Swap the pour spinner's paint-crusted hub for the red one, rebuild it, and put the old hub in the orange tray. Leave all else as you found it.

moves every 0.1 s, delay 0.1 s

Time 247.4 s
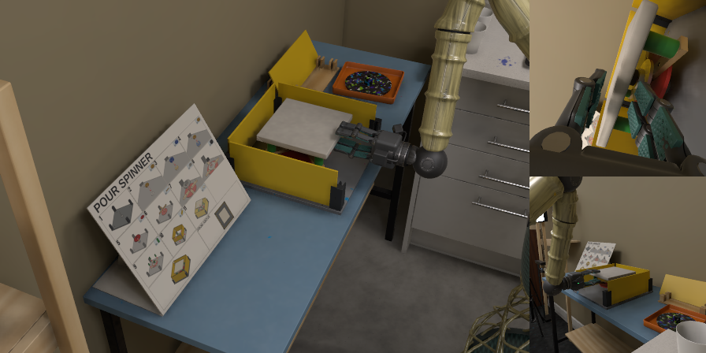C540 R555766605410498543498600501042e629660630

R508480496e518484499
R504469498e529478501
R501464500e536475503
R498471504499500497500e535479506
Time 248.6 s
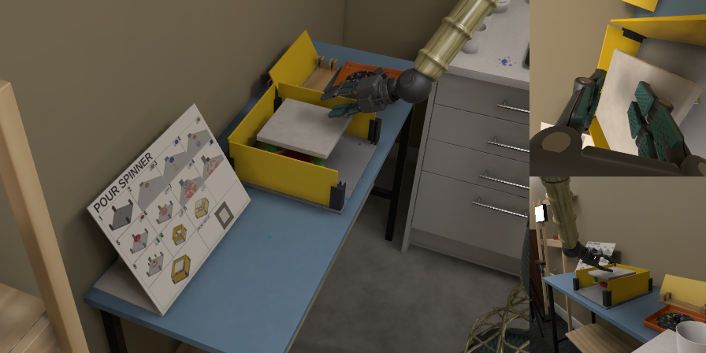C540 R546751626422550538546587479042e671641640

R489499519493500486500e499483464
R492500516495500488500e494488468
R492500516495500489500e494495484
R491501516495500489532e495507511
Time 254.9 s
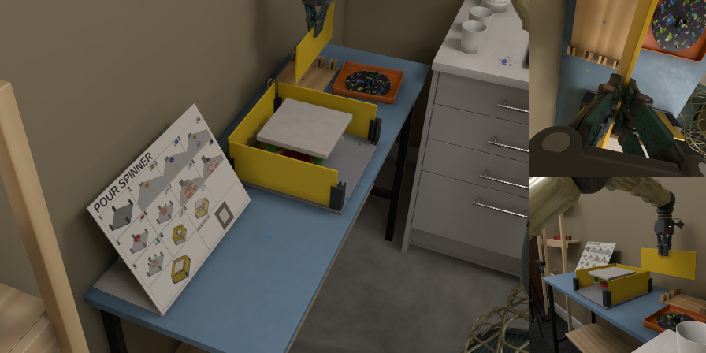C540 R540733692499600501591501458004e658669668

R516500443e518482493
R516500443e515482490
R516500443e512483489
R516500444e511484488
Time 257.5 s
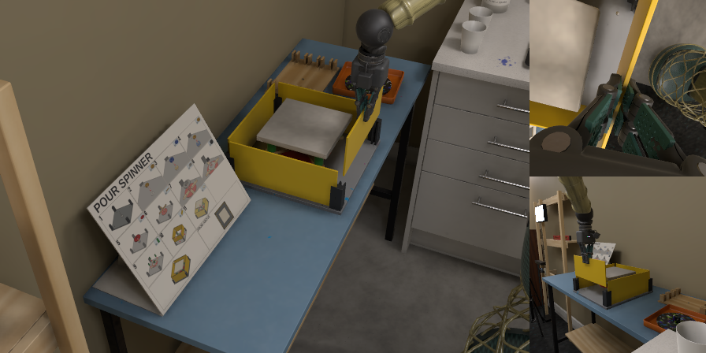C540 R565743602499600500591501458004e670644644

hold
hold
hold
R497503495503500498500
R495506491505500496500
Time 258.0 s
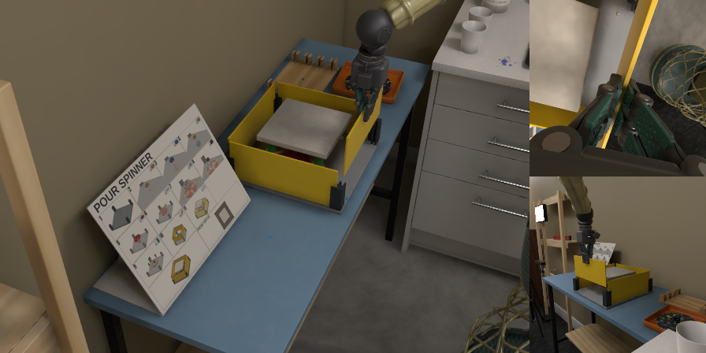C540 R565743602499600500591501458004e670644645

R495511492
R498512496
R499510498
R498507496
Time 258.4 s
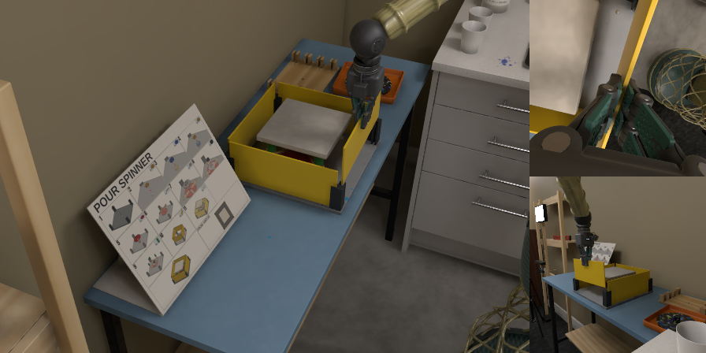C540 R563747600503600504591499458004e664643639

R499506497499500500500
R501506501497500501500
R502507503496500502500
R502506503496500502500
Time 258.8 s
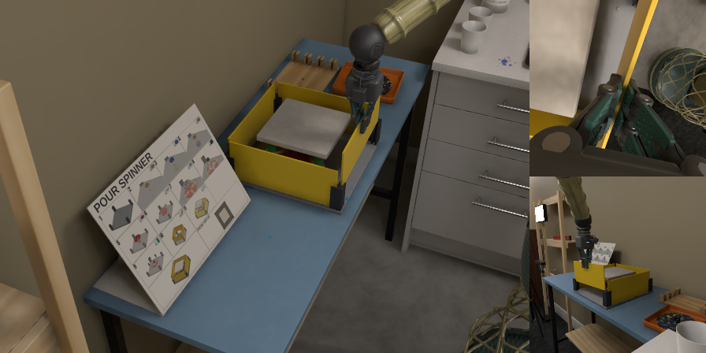C540 R563750599502600503591499458004e663644640

hold
R500500500
hold
hold
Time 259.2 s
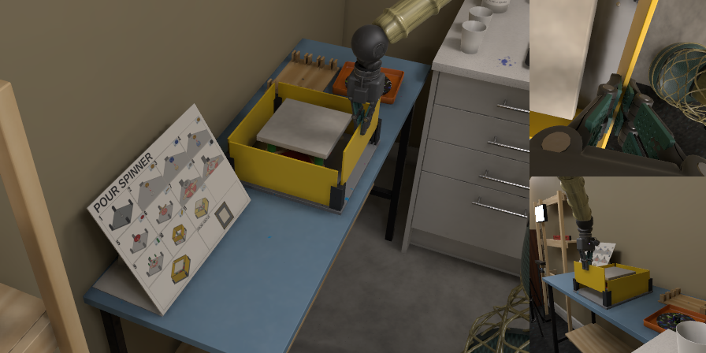C540 R563751600501600499591499458004e664646643

R500505500
R500511500e495504503
R500519500e492506504
R500525500e490507502
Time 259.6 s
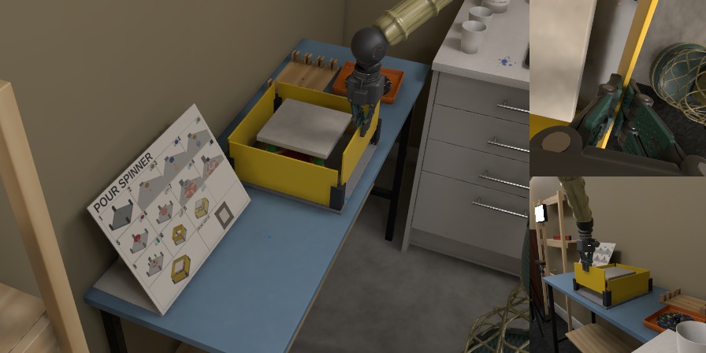C540 R563755600501600499591499458004e662647644

R500525500e490506500
R500520499e491504500
R500513499e493503500
R500508500
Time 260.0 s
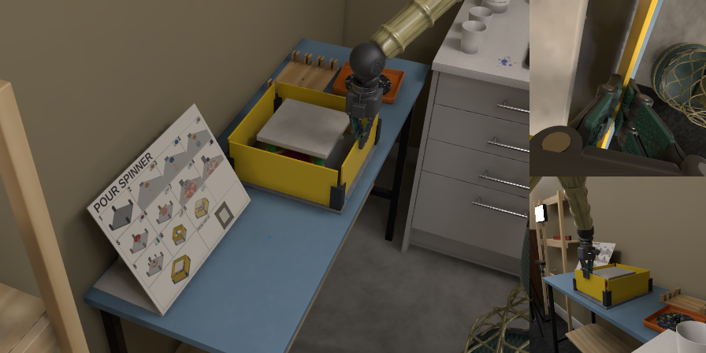C540 R563764600501600499591499458004e659649644

hold
hold
hold
R500500500500500500526
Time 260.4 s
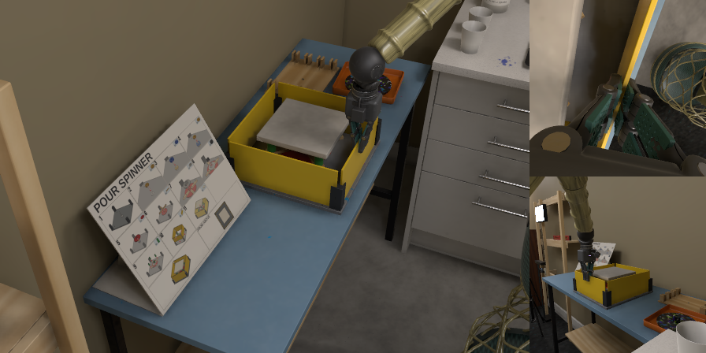C540 R563766600501600499591499457004e658649644

hold
hold
hold
hold
hold
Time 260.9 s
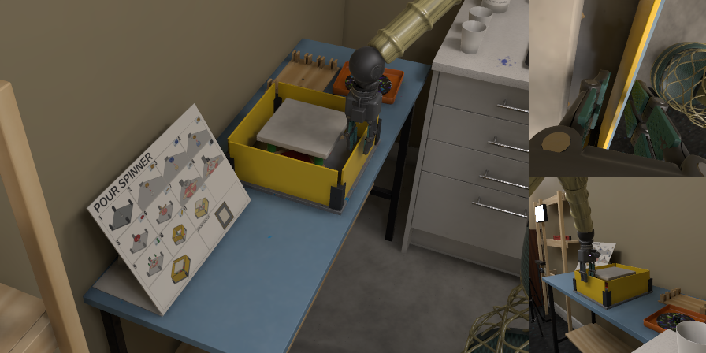C540 R563766601501600499591499457032e658649645

R500493499
R500484499
R501473499
R502465499
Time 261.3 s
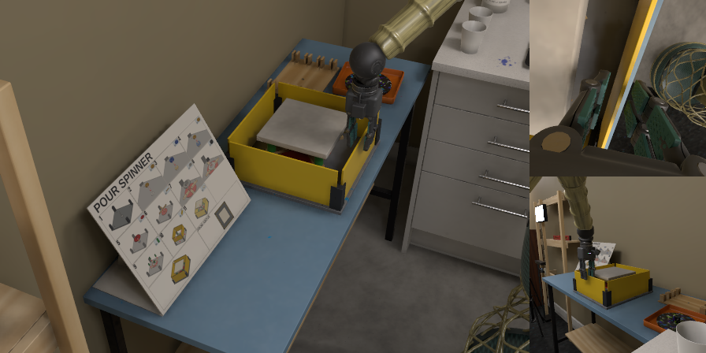C540 R563761600501600499591499458032e659648644

R506460497
R512459494500500500540e524489499
R525465488500500500540e529488500
R534473485501500499540e532487498
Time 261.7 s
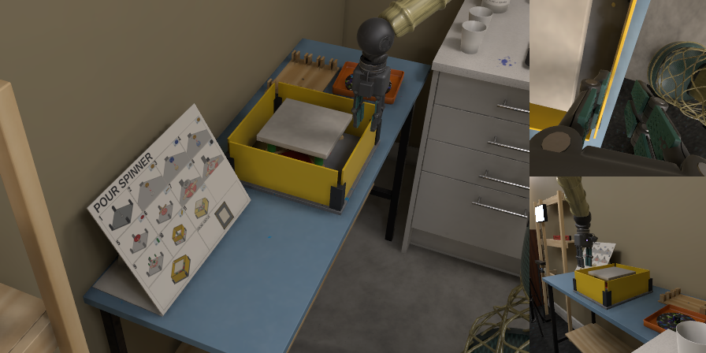C540 R567745599500600499591499457035e668644644

R531484485500500499540
R522493489500500500540
R511499495500500500528
R503500498500500499500
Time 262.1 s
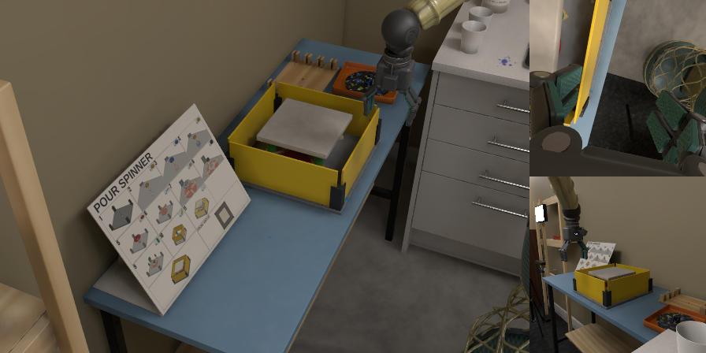C540 R579739593500600500591500458105e680640643

hold
hold
hold
R501500500
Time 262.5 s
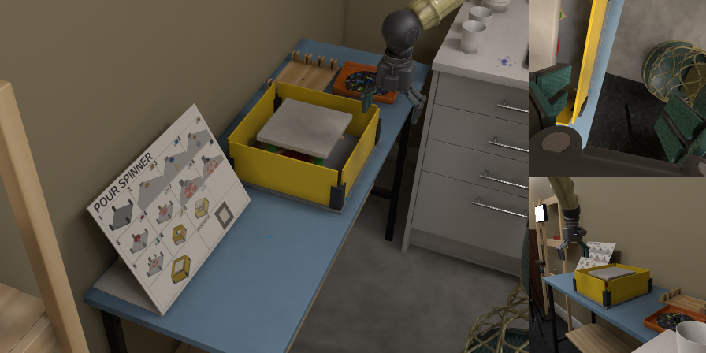C540 R579739593501600500591499458112e680639643

hold
hold
hold
hold
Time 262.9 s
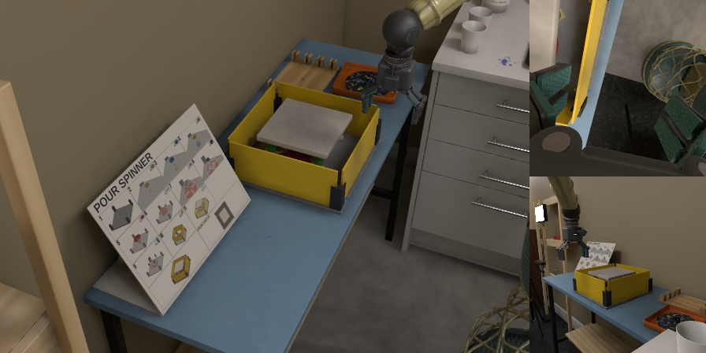C540 R579739593501600500591499458112e680639643

hold
hold
hold
hold
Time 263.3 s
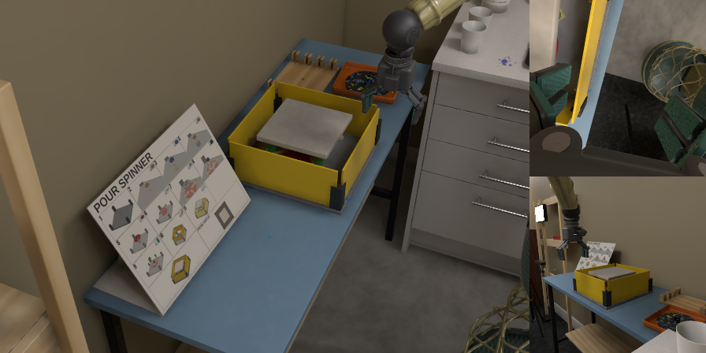C540 R579739593501600500591499458112e680639643

done
